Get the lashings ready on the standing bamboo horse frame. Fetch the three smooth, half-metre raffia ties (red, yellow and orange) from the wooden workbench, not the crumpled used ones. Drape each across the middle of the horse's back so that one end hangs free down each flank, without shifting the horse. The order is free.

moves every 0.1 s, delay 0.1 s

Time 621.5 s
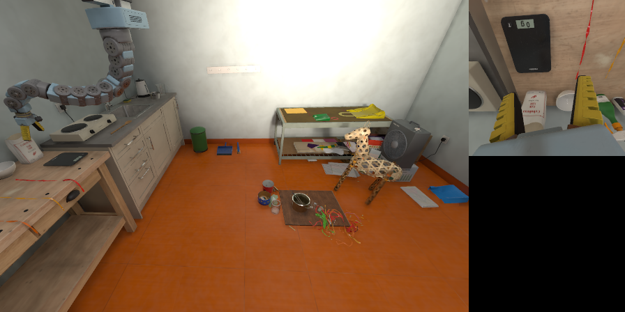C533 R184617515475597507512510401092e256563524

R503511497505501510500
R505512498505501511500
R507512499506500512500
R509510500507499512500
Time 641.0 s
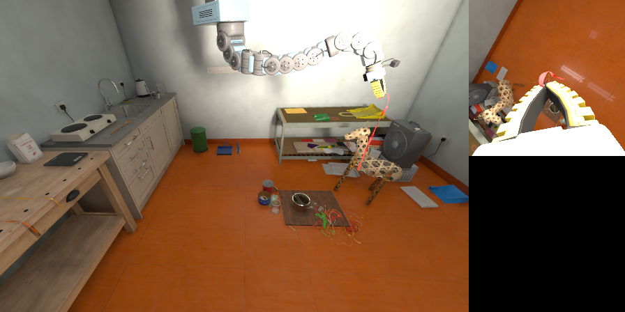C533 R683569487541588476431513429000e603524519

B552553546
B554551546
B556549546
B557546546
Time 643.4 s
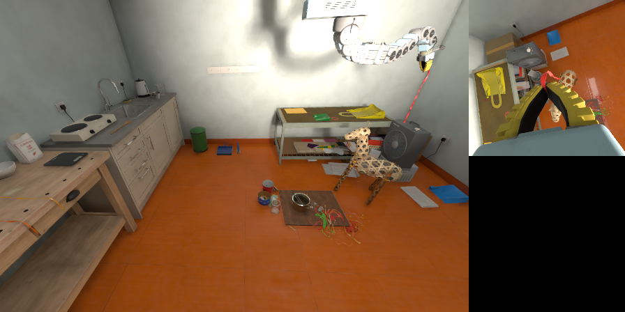C533 R862569639546588510496513401000e783524610

B524502520
B522501518
B519501516
B516501514
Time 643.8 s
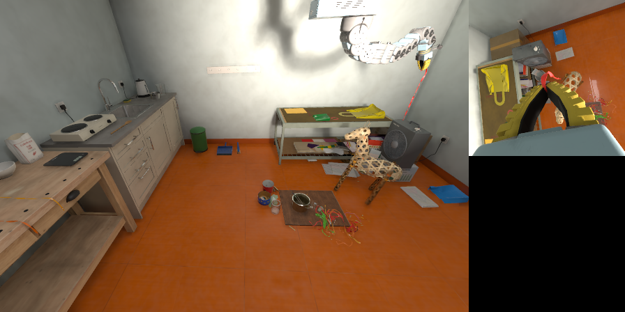C533 R869569652546588513502513401000e791524617

B514500512
B511500509
B509500507
B506500505
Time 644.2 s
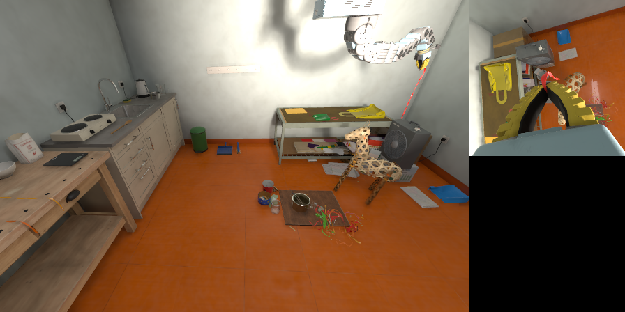C533 R872569659545588514506513401000e795524621

B504500503
hold
hold
hold
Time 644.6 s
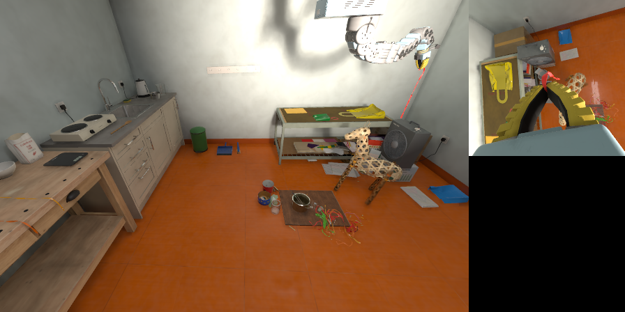C533 R873569660545588515506513401000e796524622

hold
hold
hold
hold
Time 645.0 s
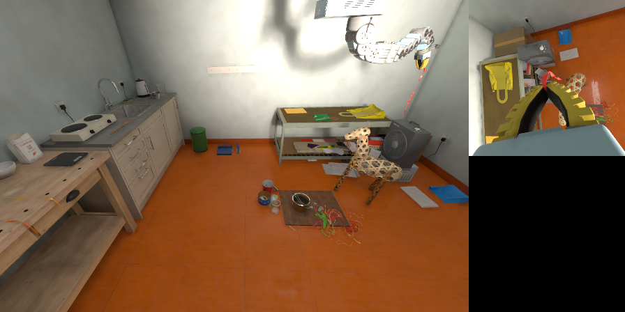C533 R873569660545588515506513401000e796524622

hold
hold
hold
hold
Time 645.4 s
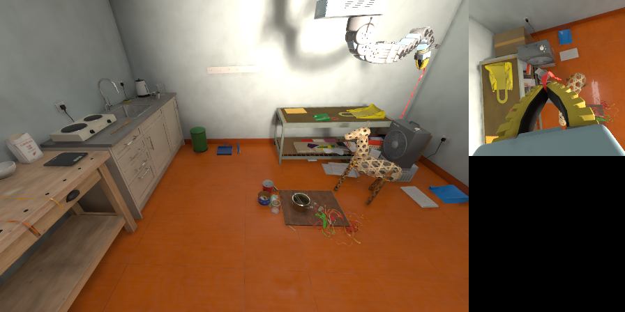C533 R873569660545588515506513401000e796524622

hold
hold
hold
R500502500
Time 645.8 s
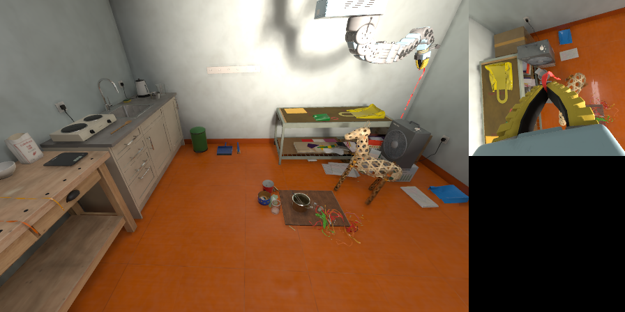C533 R873569660545588515506513401000e796524622

R500505500e500505500
R500508500e500508500
R500511500e500511500
R500514500e500515500
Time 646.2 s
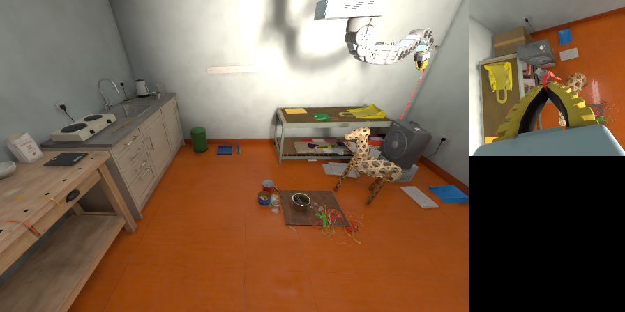C533 R873571660545588515506513401000e796526622

R500518500e500519500
R500521500e500521500
R500523500e500523500
R500526500e499525500
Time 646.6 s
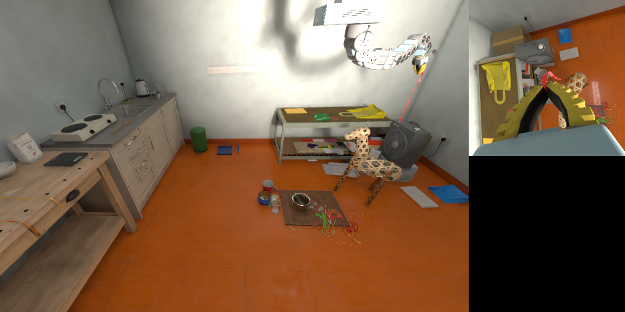C533 R873580660545588515506513401000e796537622

R500525500e500524500
R500521500e500521500
R500519500e500519499
R500520500e500520500
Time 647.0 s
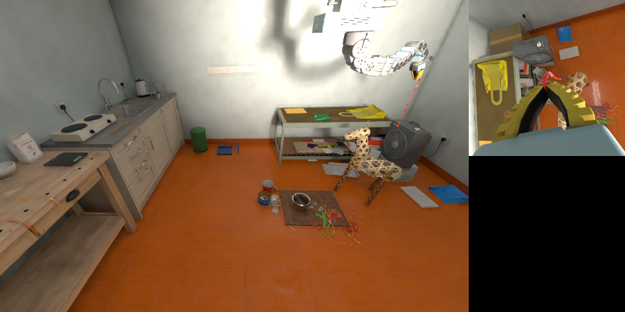C533 R873591660545588515506513401000e796547622

R500518500e500519500
R500519501e500520500
R500521500e500521500
R500520500e500520500
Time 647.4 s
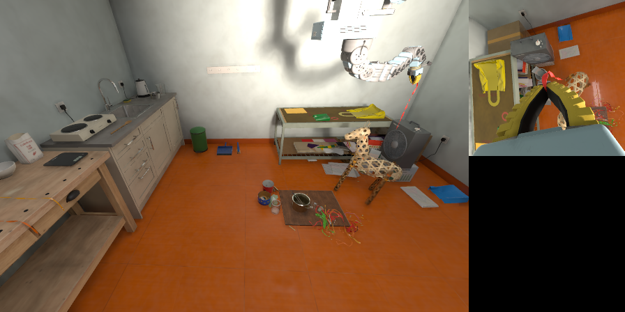C533 R873600660545588515506513401000e796556622

R500520500e500520500
R500518500e500519500
R500520500e500520500
R501520500e500520500
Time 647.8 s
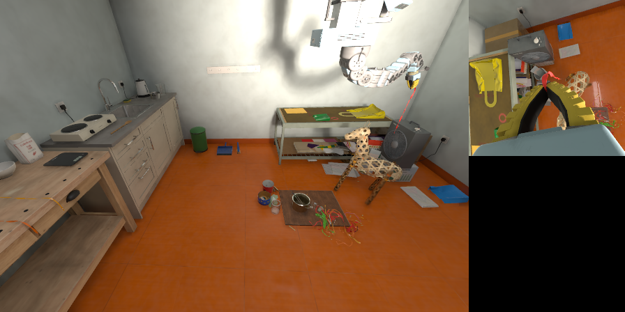C533 R873607660545588515506513401000e796562622

R500521500e500521500
R500522500e500523500
R500523500e500523500
R500523500e500523500
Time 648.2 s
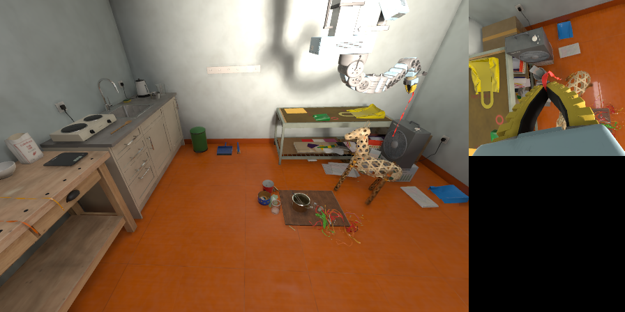C533 R873618660545588515506513401000e796574622

R500522500e500523500
R500522500e500522500
R500522500e500522500
R500520500e500520500
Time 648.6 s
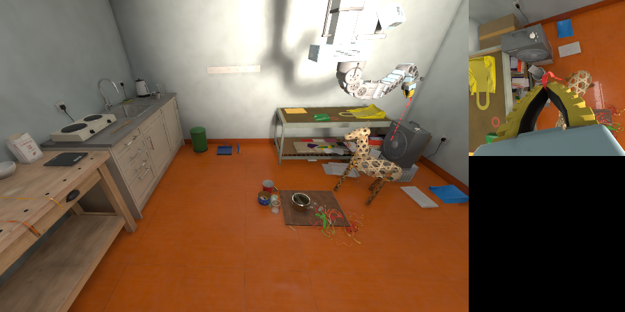C533 R873628660545588515506513401000e796584622

R500518500e500519500
R500520500e500520500
R500518500e500518500
R500517500e500518500
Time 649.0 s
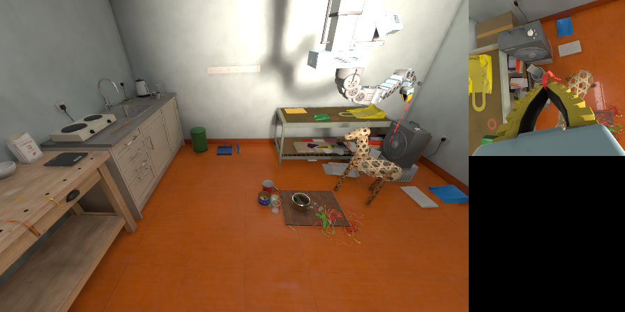C533 R873636660545588515506513401000e796591622

R500520500e500521500
R499520500e500520500
R500518500e500518500
R501519500e500519500
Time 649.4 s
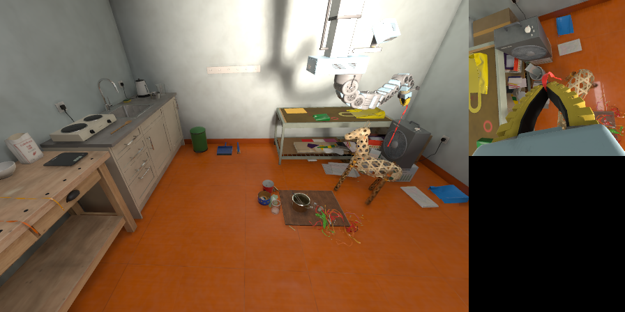C533 R873644660545588515506513401000e796599622

R500521500e500521500
R500521500e500521500
R500519500e500520500
R500516500e500518500
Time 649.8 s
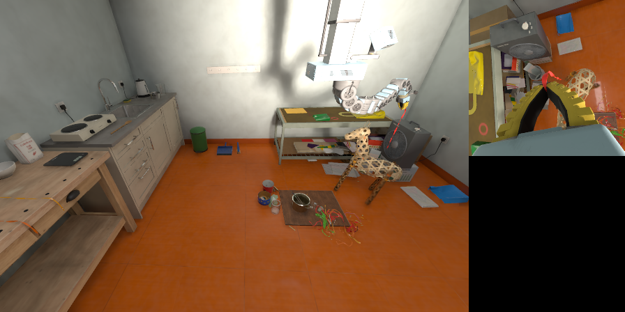C533 R873654660545588515506513401000e796610622

R500513500e500514500
R500510500e500510500
R500506500
hold
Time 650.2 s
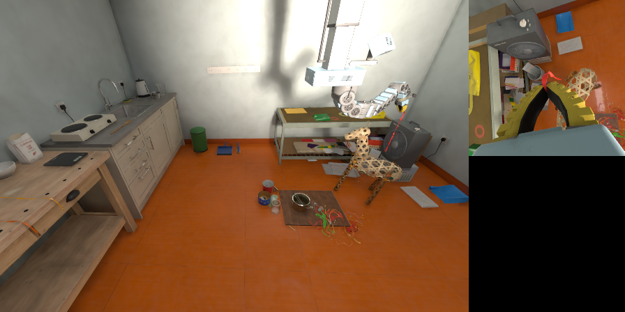C533 R873659660545588515506513401000e796615622

hold
hold
R500501500
hold
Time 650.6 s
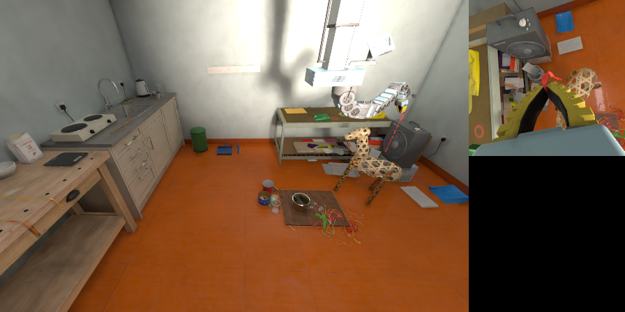C533 R873660660545588515506513401000e796615622

hold
hold
hold
Re499505503
Re498509506
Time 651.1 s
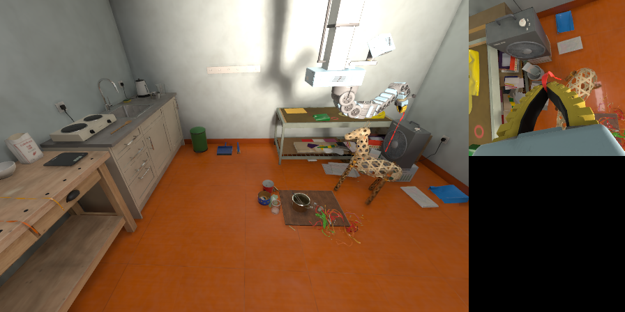C533 R873659660545588515506513401000e796616622

Re499509507
Re499508507
Re499509508
hold
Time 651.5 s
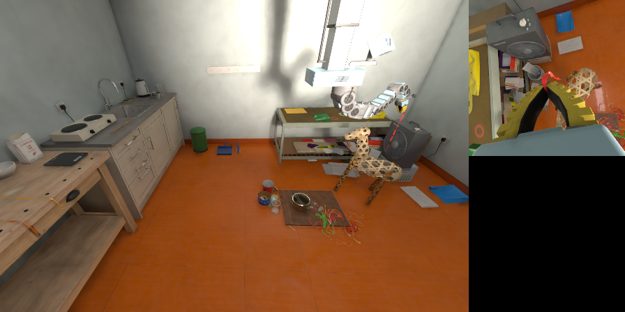C533 R873659660545588515506514401000e796619624

Re498506506
hold
R499501500499498500500e499505504
R500500496497496499500
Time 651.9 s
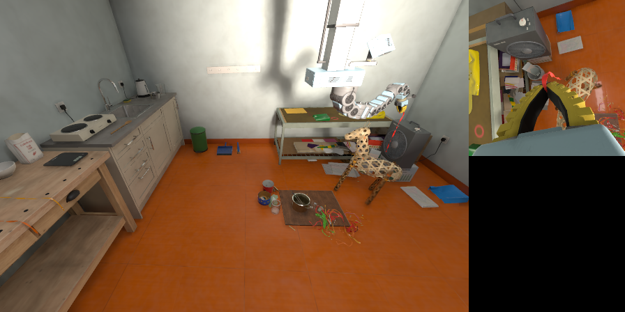C533 R873660660545588515508513401000e795622627

R499502495495492498500
R498505493494489498500
R498508492493487498500
R499511491492485498500
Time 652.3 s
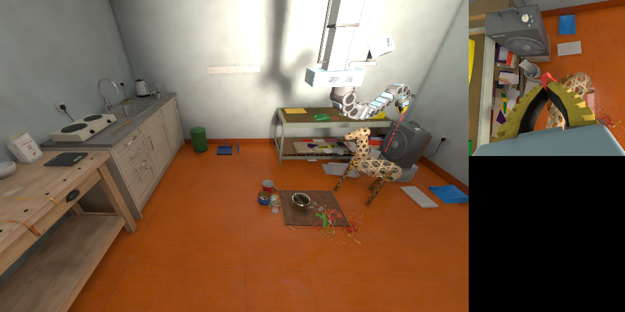C533 R872662657545588514523504403000e794625626

R500515492492484498500
R501519492492484497500
R502526492493484497500
R502533493494484497500
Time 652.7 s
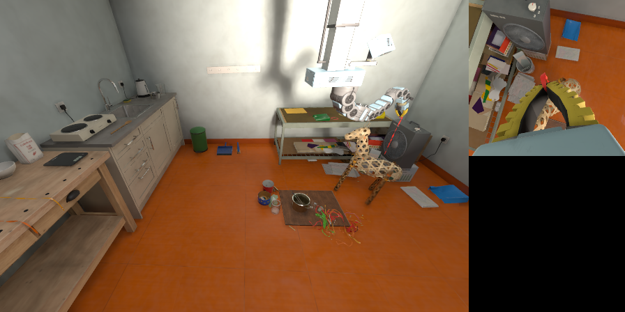C533 R872671654544588515547491412000e794632623

R502542492495485498500
R500550493496485498500
R499552492497486498500
R496552491498488499500
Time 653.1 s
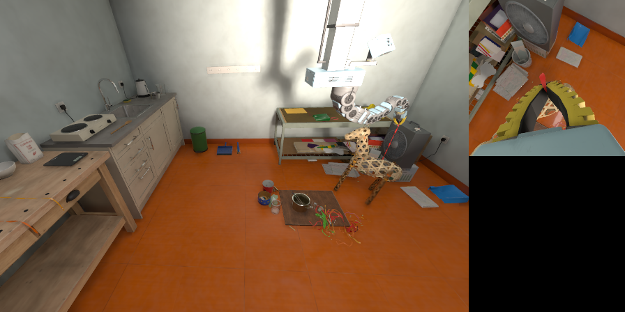C533 R873691650543589518565484426000e793644618

R493551488498491499500
R487550483499493500500
R482545480500495500500
R479540475499497500500
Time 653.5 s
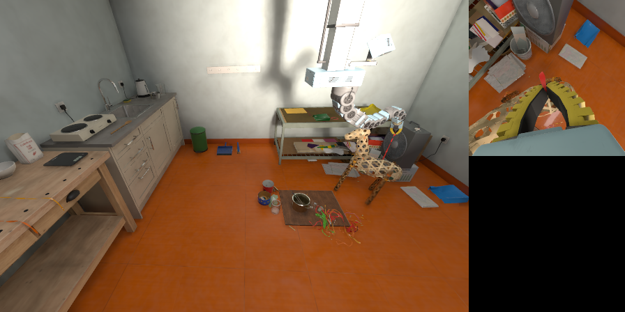C533 R868712643540589521573483434000e787660612

R475529472500500501500
R471521469500502501500
R468517465500503501500
R466516464500504502500
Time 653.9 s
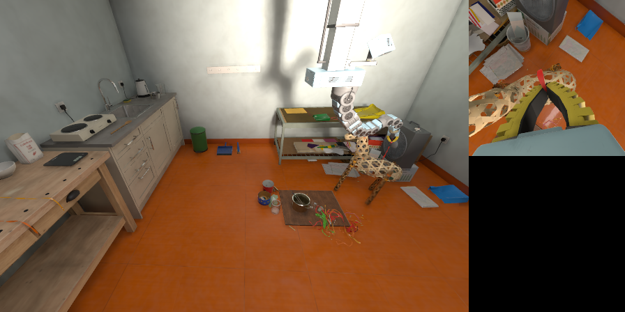C533 R855722630540589521572483433000e774676607

R468520464500503502500
R471525466500502502500
R471530468
R472532470
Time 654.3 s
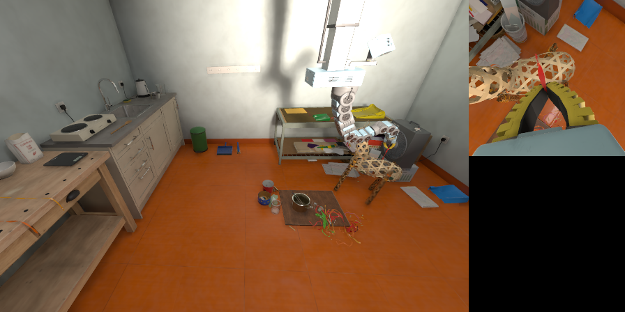C533 R841732615539590520570485431000e760688599

R472535470
R474534470499501501500
R476538473
R481542478
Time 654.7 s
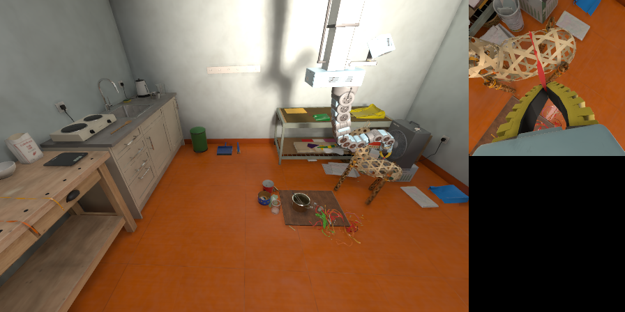C533 R830745603538590519570485430000e750696593

R483546482
R485547483
R488545486
R491544490500500500500
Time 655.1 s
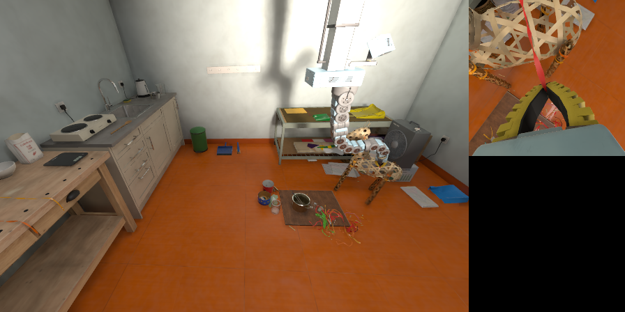C533 R822769595537591519570486430000e741707586

R495540495
R500535500
R504532503
R506531505
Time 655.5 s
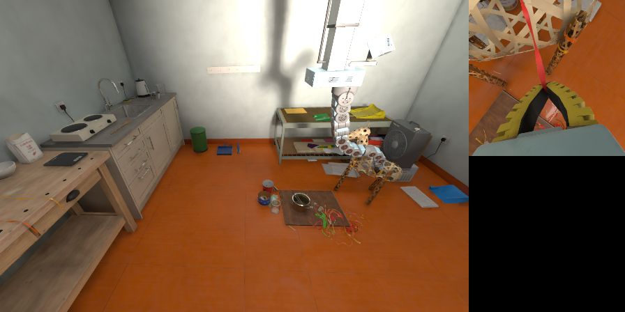C533 R822786594537591520571486431000e743711584

R504527506
R503518505
R502510503
hold
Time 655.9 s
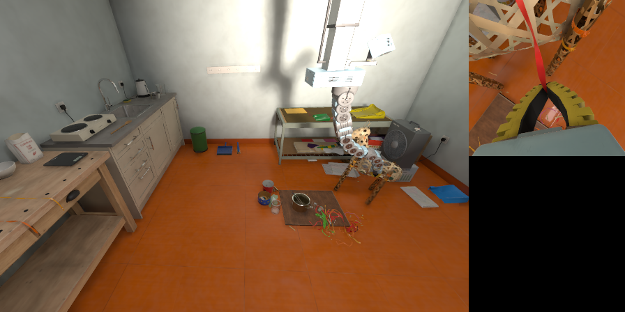C533 R823795596537591519571486431000e747711583

hold
hold
hold
R501500500
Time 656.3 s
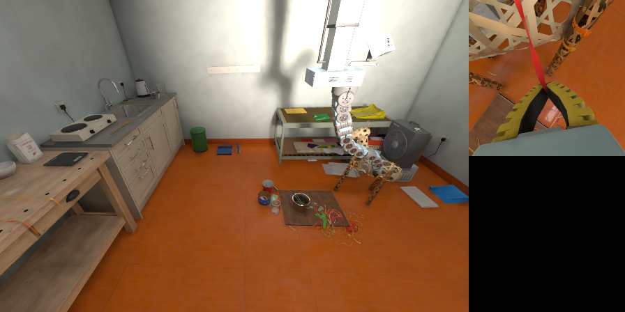C533 R823795596537591519570486431000e747711584

hold
hold
hold
hold
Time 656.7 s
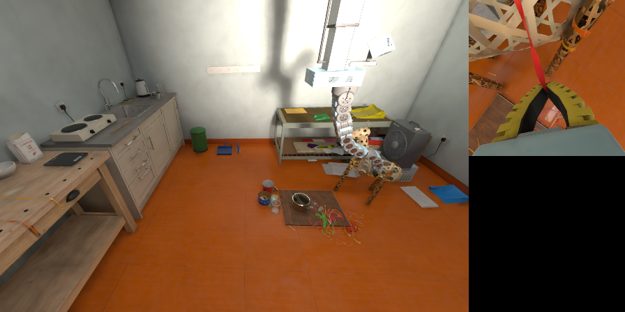C533 R823795596537591519570486431000e748711584

hold
R500500500500500500540
R500500500500500500540
R500500500500500500537
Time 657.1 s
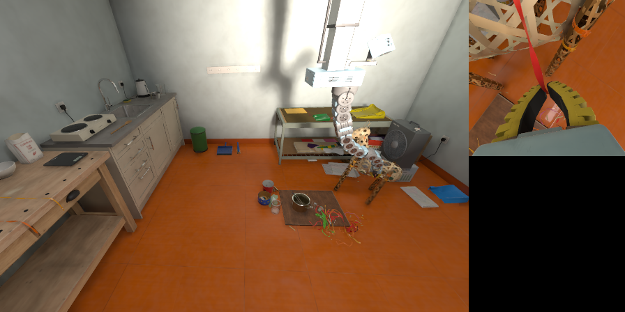C533 R823795596537591519570486431022e748711584

hold
hold
hold
R499497499
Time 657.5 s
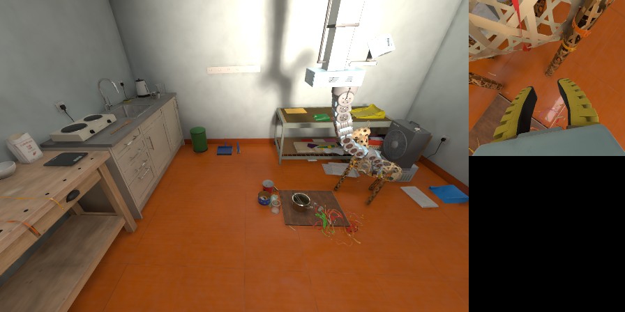C533 R823795596537591519570486431043e748711584

R497491497
R494484494
R491474490
R492464488500502500500
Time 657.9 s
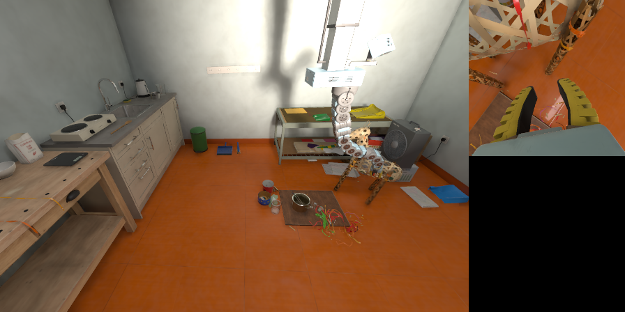C533 R821789594537591519570486431043e744712583

R495458490501506501500e488491505
R502456496502510502500
R511459503503514504500
R516464508503516504503
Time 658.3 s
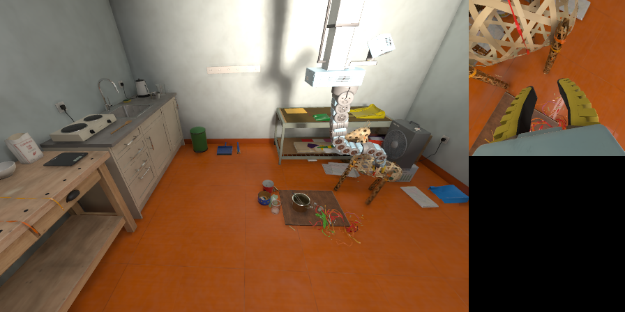C533 R820769591538591516560489421043e739707587

R519466509503517504500
R517467511503518504504
R518466511503518503500
R518467511503517503500
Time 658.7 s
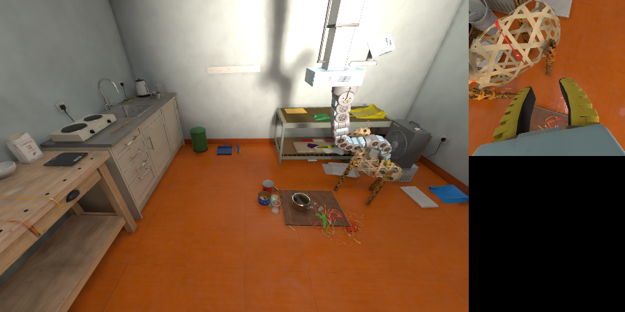C533 R828754595537592510537496407048e747699595

R518467511502517503500
R517467512502518502503
R517467513503518501500
R517468511503517501500
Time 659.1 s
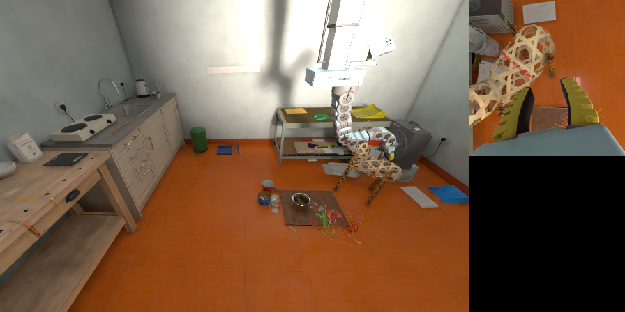C533 R835739600537593504511500401052e756689602

R517468511503517501500
R516467513503517501500
R515467513502518501500
R516468512502518500504
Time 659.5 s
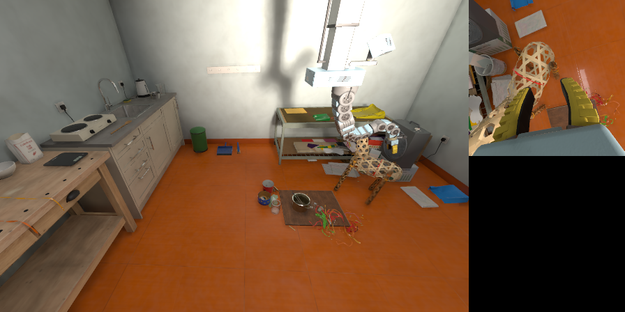C533 R842727605536593499487504401052e762682607

R517467513503517500500
R515468513503517500503
R515467513503517499500
R515468514503517498500
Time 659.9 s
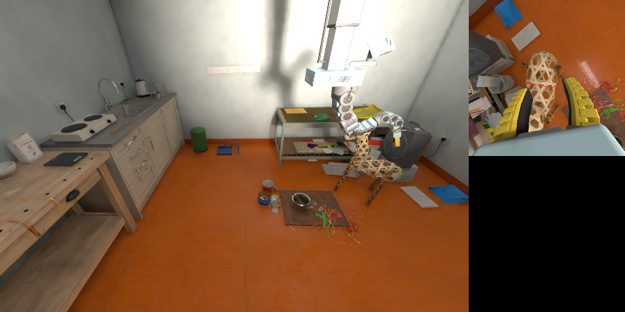C533 R849712610536593493461508408058e770670613

R516468513502517498500
R515467514503517498503
R515466514503517497500
R514468515503517497500
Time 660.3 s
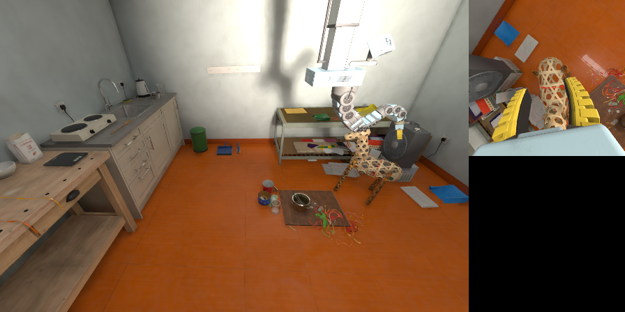C533 R856698616536592487439514422062e778658617

R514468515503517497500
R515467514503517497500
R514468515503517497500
R514468515503516496504
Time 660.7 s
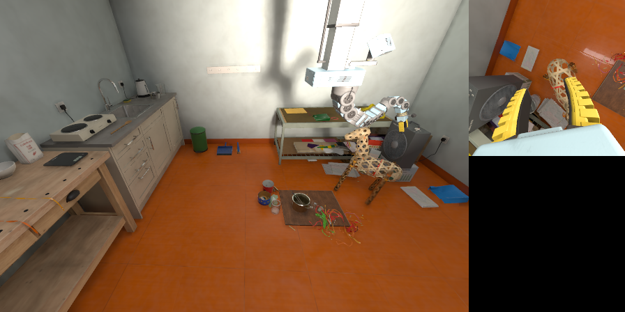C533 R862684623536591481421519442062e786645621

R513471514503515496500
R510476511503513496500
R507482508502509497500
R503489505501505498500
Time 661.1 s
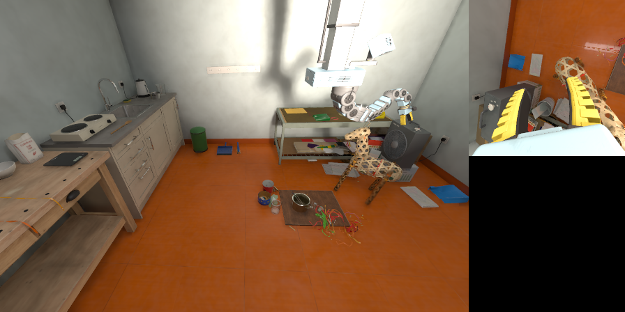C533 R868671629537590476411526462066e793629625

hold
hold
hold
R501500500
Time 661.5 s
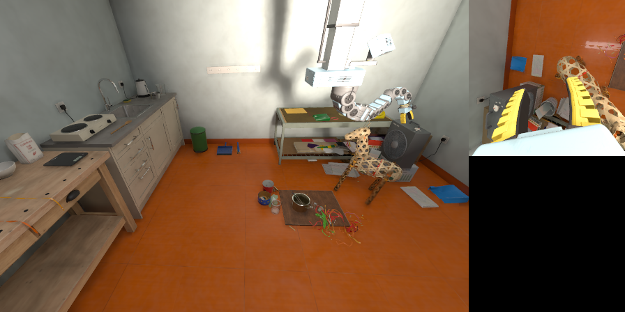C533 R868670629537590476411527463066e793628626

B499500499
B496500496
B491500492
B485500487
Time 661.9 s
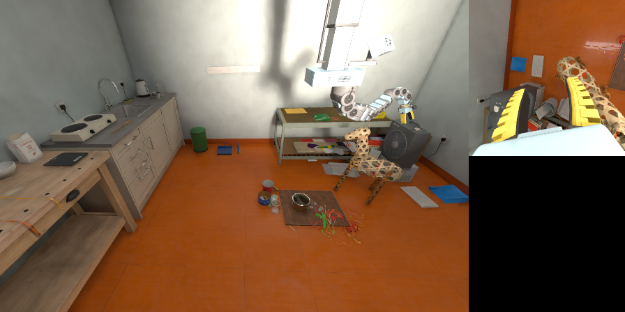C533 R867670627537590476411527464066e791628624

B479500482
B473500478
B468499474
B462498469
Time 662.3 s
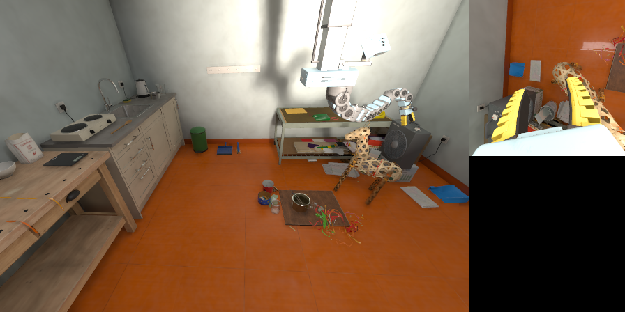C533 R860670616536590474409527469066e786628619

B457498465
B453496461
B449493458
B445491455
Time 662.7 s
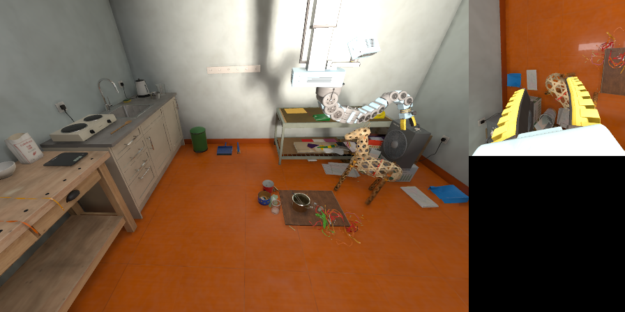C533 R840670589532590469406527481066e765628601

B441489453
B438487450
B436483448
B434479447
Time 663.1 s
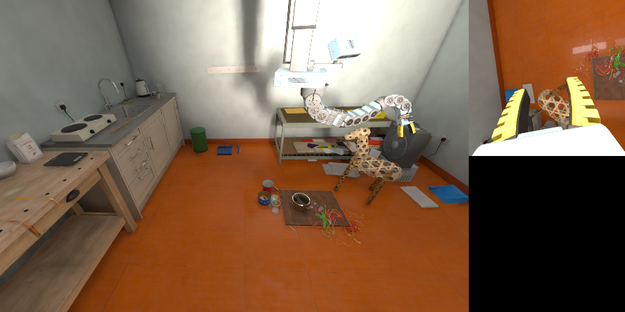C533 R810670559527590465404527496066e738628581

B433477446
B434474445
B435470445
B436468445
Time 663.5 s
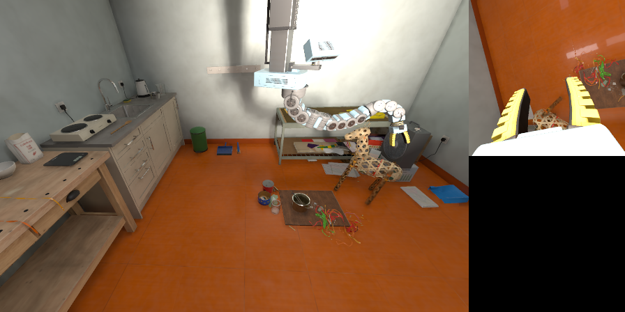C533 R770670525521590461405527512066e703628560

B438466446
B441464447
B445463448
B449462450
